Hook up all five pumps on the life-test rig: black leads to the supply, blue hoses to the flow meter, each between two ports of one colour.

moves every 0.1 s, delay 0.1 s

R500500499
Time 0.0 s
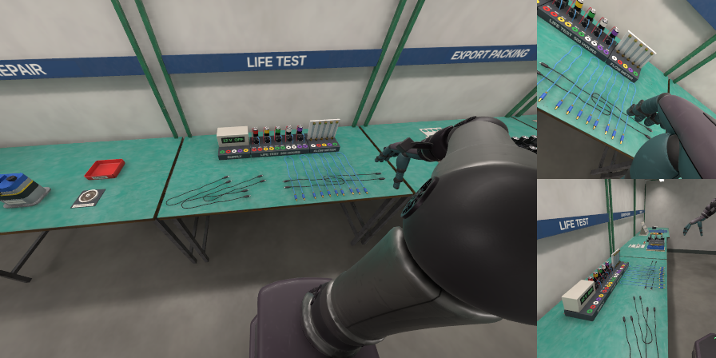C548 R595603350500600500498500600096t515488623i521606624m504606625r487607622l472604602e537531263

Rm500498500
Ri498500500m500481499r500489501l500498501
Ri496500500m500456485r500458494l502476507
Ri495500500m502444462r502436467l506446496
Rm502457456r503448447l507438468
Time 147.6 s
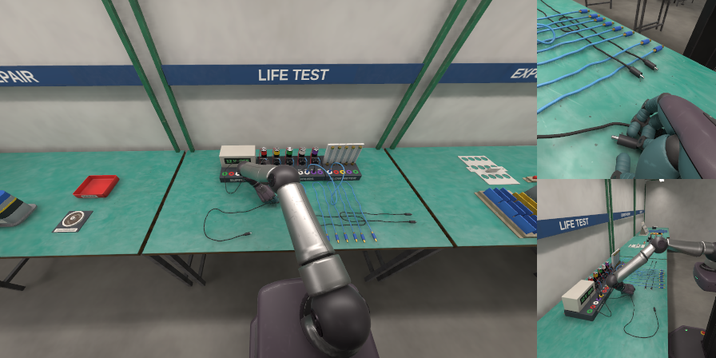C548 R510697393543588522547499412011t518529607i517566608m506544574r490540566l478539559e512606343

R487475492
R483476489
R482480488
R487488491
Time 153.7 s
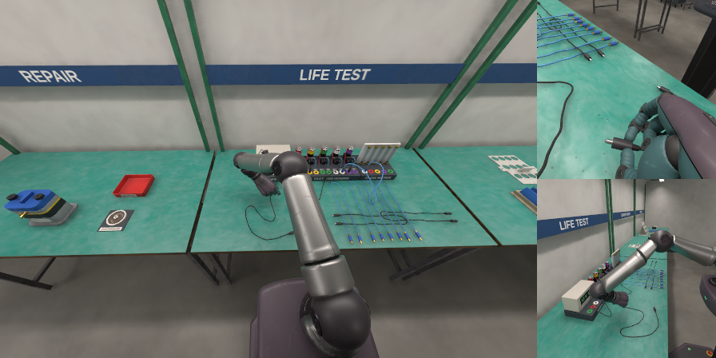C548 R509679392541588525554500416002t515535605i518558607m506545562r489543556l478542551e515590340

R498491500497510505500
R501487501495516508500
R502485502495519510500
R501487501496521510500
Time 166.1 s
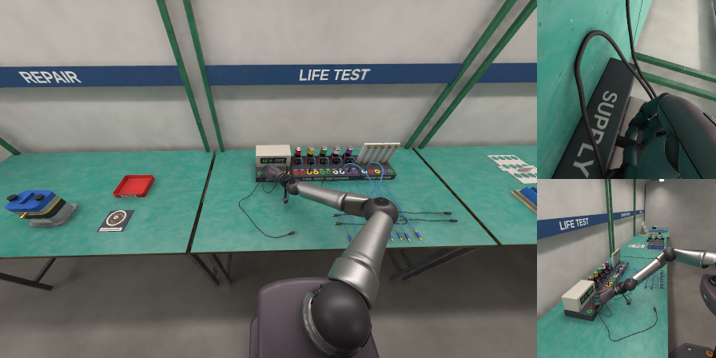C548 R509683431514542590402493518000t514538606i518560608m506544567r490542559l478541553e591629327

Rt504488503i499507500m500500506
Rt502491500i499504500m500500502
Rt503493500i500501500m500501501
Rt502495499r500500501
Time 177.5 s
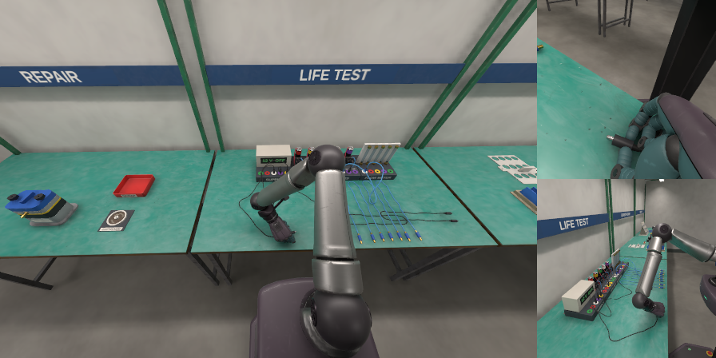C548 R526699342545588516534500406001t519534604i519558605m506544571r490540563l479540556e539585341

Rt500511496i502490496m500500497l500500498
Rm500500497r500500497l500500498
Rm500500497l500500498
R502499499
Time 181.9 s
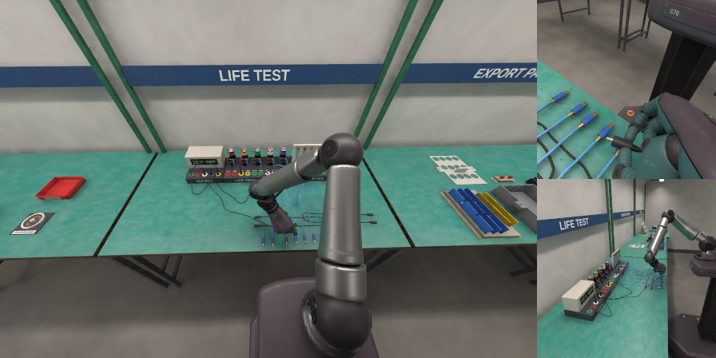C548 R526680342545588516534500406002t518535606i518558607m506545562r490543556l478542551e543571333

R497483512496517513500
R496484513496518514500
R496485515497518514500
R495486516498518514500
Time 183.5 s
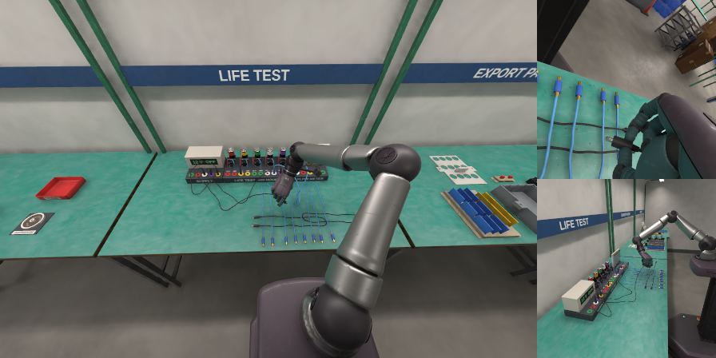C548 R514666367486599507451499413001t518535606i518558607m506545562r490543556l478542551e573573325

R491499525508518512500
R491499525509518512500t501507497i501494497
R491500525510519511500
R491500525510519511500t501508496i501493496
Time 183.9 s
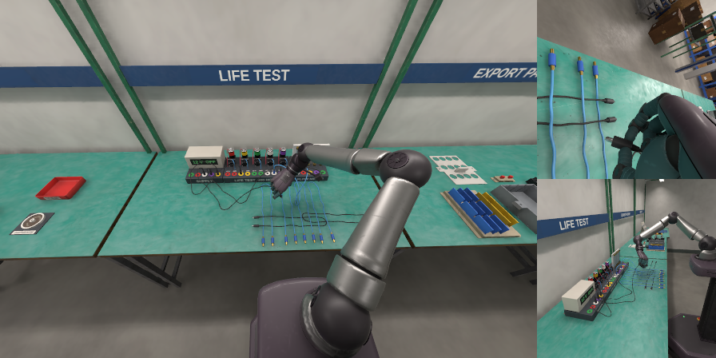C548 R510666377475595520433498425001t518535606i519558607m506545562r490543556l478542551e579576323

R490501525510518510500t501509496i502492496
R491502526511518509500t501510495i502490495
R490503527512518509500t501512494i502489494
R491504527512518508500t502513493i502488493
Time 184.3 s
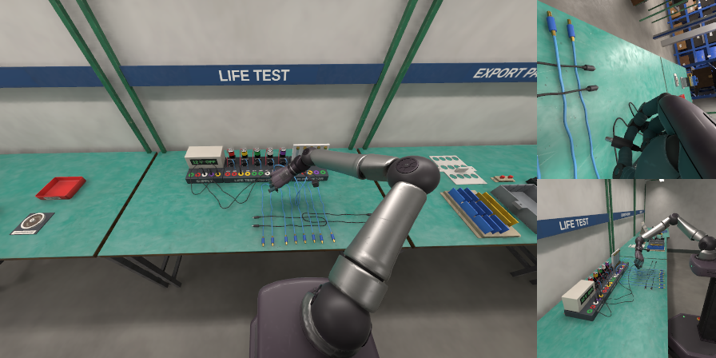C548 R507667387471588538419498442001t518535606i519557607m506545562r490543556l478542551e584579321

R491504527512518508500
R492504527513518507500
R492505527514518506500
R492505527514518506500
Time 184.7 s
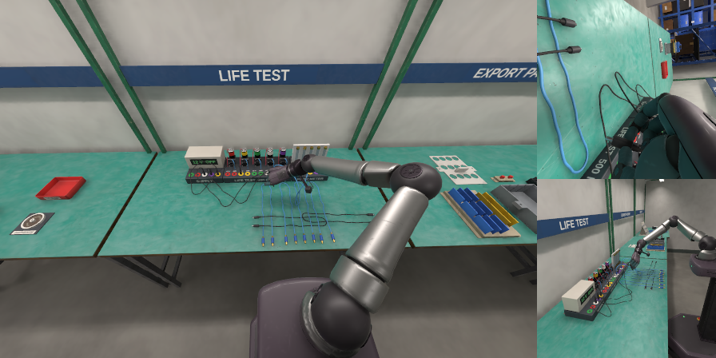C548 R504668398474578556408498461001t518536606i519557607m506545562r490543556l478542551e588584320

R492506528514518505500
R493506528514518504500
R493506528514518503500
R493507528514519503500
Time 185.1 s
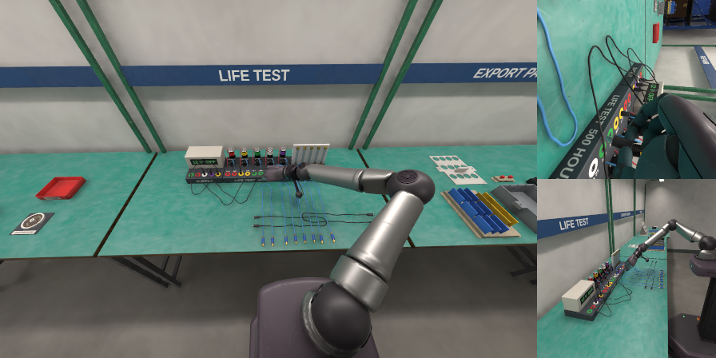C548 R502670409484566573402497481001t518536606i519557607m506545562r490543556l478542551e591591322

R494507528515519502500
R494508528515518501500
R495508529515518500500
R495508529514517499500
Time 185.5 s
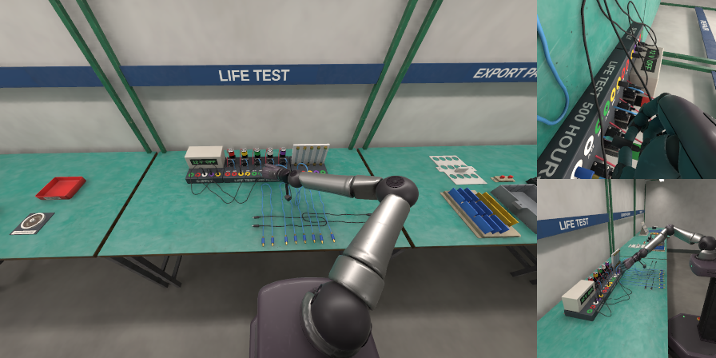C548 R500672420501553585400497503001t518536606i519557607m506545562r490543556l478542551e590602327

R496508528510513499500
R497507525506508499500e486523512
R499505517t501512494i502489494e490516508
Rt500507497i501493497r499500499e495510504
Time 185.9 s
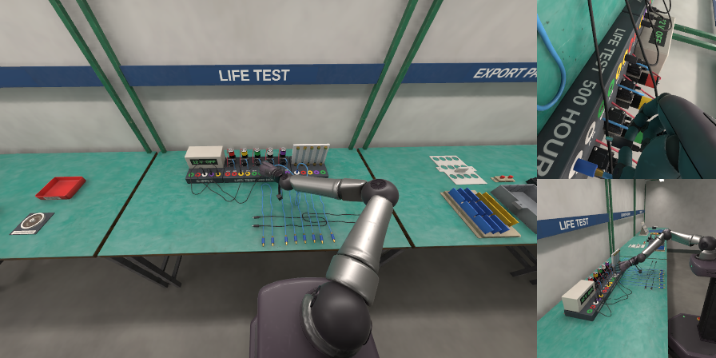C548 R500674430514543589402497517001t518536606i519557607m506545562r490543556l478542551e585611332

R500499502501500500500t500506498i501494498
R500499499
hold
hold
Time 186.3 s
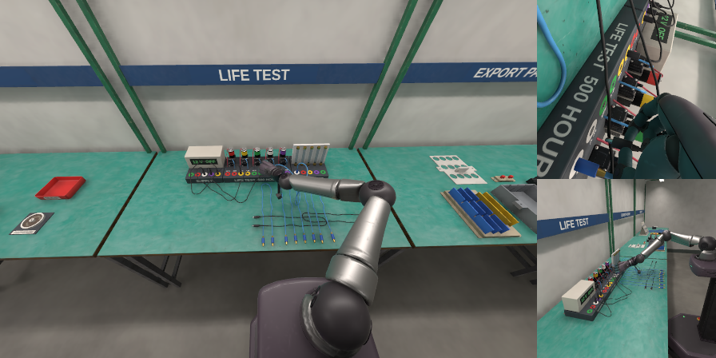C548 R500675431515542589402497518001t517535606i518558608m506545562r489543556l478542551e584614333

R500496499
R499493498
R499489498
R498486497
R499486499
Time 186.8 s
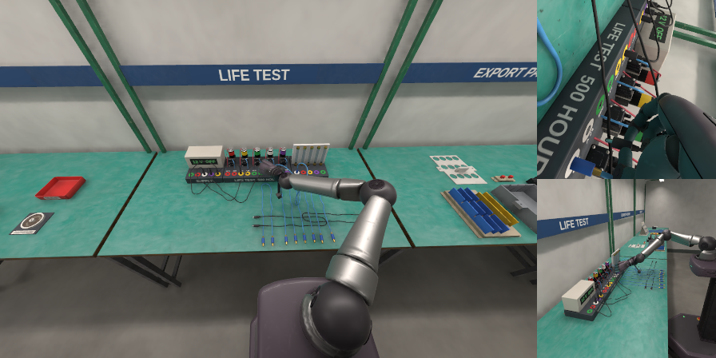C548 R500673431515542589402497518001t517535606i518557608m506545562r489543556l478542551e584612333

R499489500
R499496501
R500504500
R500511500
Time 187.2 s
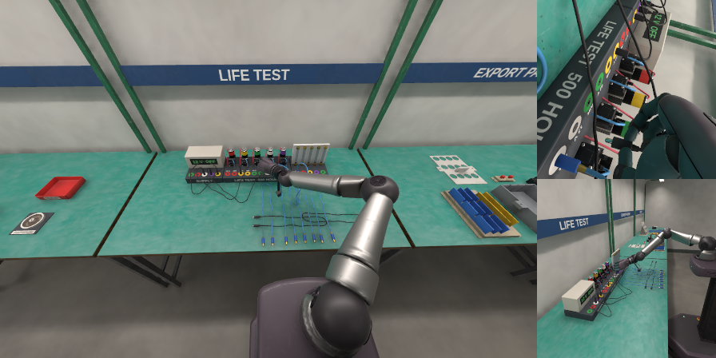C548 R499669431514542589402497518001t517535606i518557608m506545562r489543556l478542551e583608333

R501514499
R500513499
R500509498
R500505498
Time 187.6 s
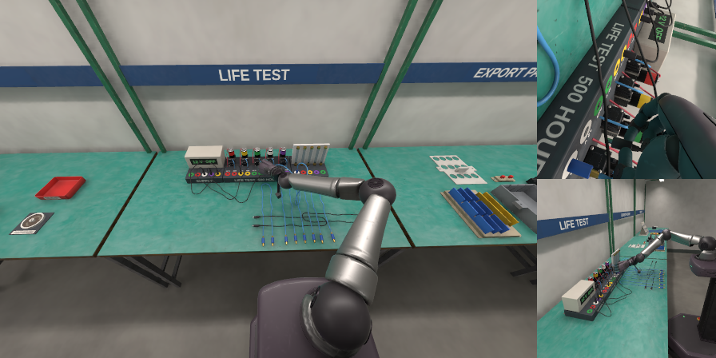C548 R499674431514542589402497518001t517535606i518557608m506545562r489543556l478542551e583612333

hold
R501500499
hold
hold
hold
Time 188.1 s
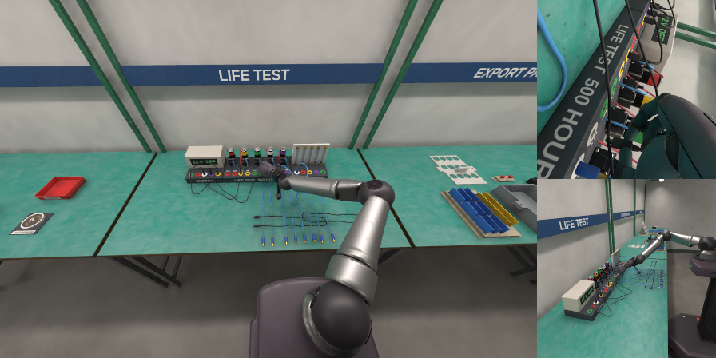C548 R499675431515542589402497518001t517535606i518557608m506545562r489543556l478542551e583613333

hold
R499499500
hold
R499499499
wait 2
R500503499499500500500
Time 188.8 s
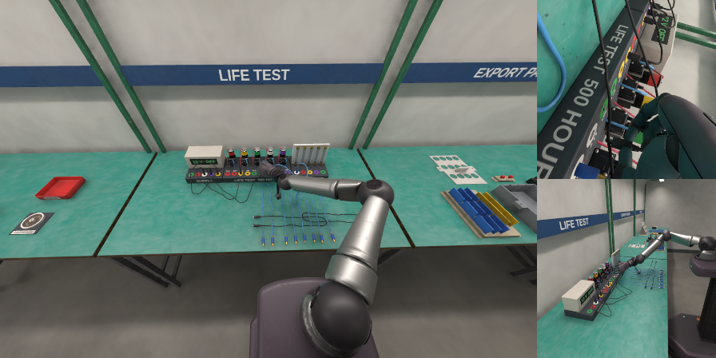C548 R499675431514542589402497518001t517535606i518557608m506545562r489543556l478542551e583613333

R500508499498500500500
R500510499497500501500
R501509499
R501506499
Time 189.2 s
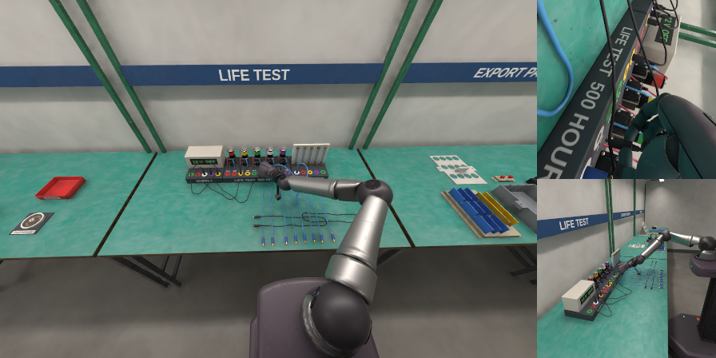C548 R499678431514545588402496518001t517535606i518557608m506545562r489543556l478542551e582614334

R500504499499500500500
R500503499
R500502499
hold
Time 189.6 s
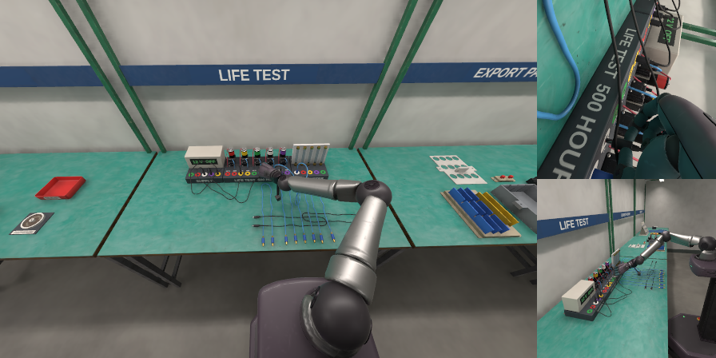C548 R499680431514546588402496518001t517535606i518557608m506545562r489543556l478542551e582615334

R501502498
R500502500
Rt501507496i501493496
R500501501t502509496i502491496
